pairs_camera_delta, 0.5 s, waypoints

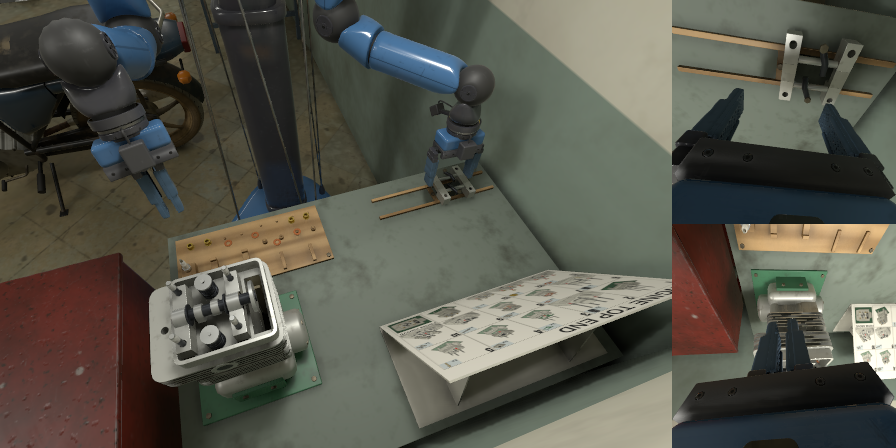R -263 -29 541, 22 80 57, 85 -44 29, 12. L 274 -119 830, 2 68 74, 96 -21 16, 94. Base. Camera 714, 1 -54 -84

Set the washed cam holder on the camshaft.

R: position x=+0 y=+0 z=+0 rotation rx=+0.0 ry=+0.0 rz=+0.1 | L: position x=+28 y=-15 z=+35 rotation rx=+1.8 ry=-1.2 rz=-2.7 | base forward=+0 left=+0 turn_left=+0.0
